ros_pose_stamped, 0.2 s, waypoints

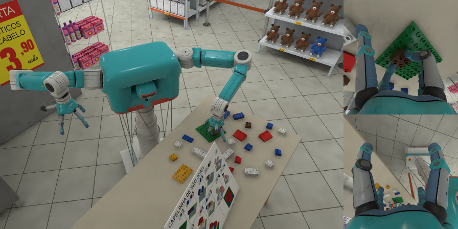R 327 -393 326, 0 0 -100, -70 71 0, 126, tips 0 -73 123, 72 0 123, 0 72 123, -72 0 123. L 399 299 29, -8 0 -100, 22 -98 -1, 25, tips 0 18 122, 81 0 120, 0 -20 122, -75 0 122. Base. Camera 1241 -260 1137, -67 24 -70, 37 93 -3
right_pose: {position: {x: 0.3270, y: -0.3934, z: 0.3261}, orientation: {x: 0.380, y: -0.925, z: -0.002, w: 0.000}}
right_gripper: {position: 0.1261}
right_thumb: {thumb_x: 0.0000, thumb_y: -0.0726, thumb_z: 0.1232}
right_index: {index_x: 0.0724, index_y: 0.0000, index_z: 0.1233}
right_middle: {middle_x: 0.0000, middle_y: 0.0724, middle_z: 0.1233}
right_ring: {ring_x: -0.0724, ring_y: 0.0000, ring_z: 0.1233}
left_pose: {position: {x: 0.3992, y: 0.2995, z: 0.0290}, orientation: {x: -0.993, y: -0.111, z: 0.038, w: 0.002}}
left_gripper: {position: 0.0249}
left_thumb: {thumb_x: 0.0000, thumb_y: 0.0180, thumb_z: 0.1219}
left_index: {index_x: 0.0810, index_y: 0.0000, index_z: 0.1200}
left_middle: {middle_x: 0.0000, middle_y: -0.0203, middle_z: 0.1222}
left_ring: {ring_x: -0.0753, ring_y: 0.0000, ring_z: 0.1218}
base: {forward: 0.0000, left: 0.0000, turn_left: 0.000}

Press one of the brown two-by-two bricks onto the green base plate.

right_pose: {position: {x: 0.3269, y: -0.3934, z: 0.3261}, orientation: {x: 0.380, y: -0.925, z: -0.003, w: 0.000}}
right_middle: {middle_x: 0.0000, middle_y: 0.0723, middle_z: 0.1233}
left_pose: {position: {x: 0.4000, y: 0.2985, z: 0.0276}, orientation: {x: -0.993, y: -0.112, z: 0.038, w: 0.002}}
left_gripper: {position: 0.0103}
left_thumb: {thumb_x: 0.0000, thumb_y: -0.0061, thumb_z: 0.1062}
left_index: {index_x: 0.0845, index_y: 0.0000, index_z: 0.1171}
left_middle: {middle_x: 0.0000, middle_y: 0.0157, middle_z: 0.0962}
left_ring: {ring_x: -0.0754, ring_y: 0.0000, ring_z: 0.1217}
